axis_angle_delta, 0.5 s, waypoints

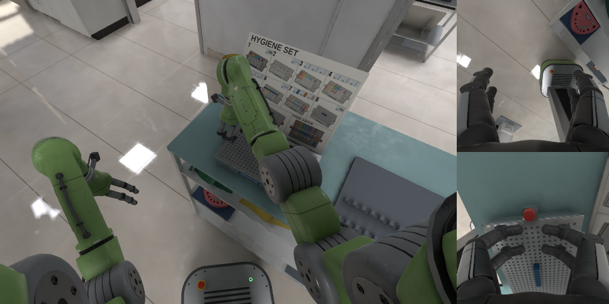R 577 -74 929, -3 -2 -100, 73 -68 -1, 26, tips 19 -21 131, 18 21 130, -18 21 131, -18 -21 131. L 381 335 903, 0 0 -100, 0 -100 0, 126, tips 18 74 147, 18 -74 147, -18 -74 147, -18 74 147. Base. Head -6 57. Camera 103 -5 1553, 54 -5 -84, -10 -100 0

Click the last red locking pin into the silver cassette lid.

right position: -2.5 -7.4 0.8; rotation: -0.03 0.00 -1.00 41.2; gripper: 2.8; thumb: 0.0 -0.1 0.0; index: 0.0 0.1 0.0; middle: 0.0 0.0 0.0; ring: 0.0 -0.1 0.0
left position: 0.0 -0.1 0.0
base: 0.0 0.0 0.0
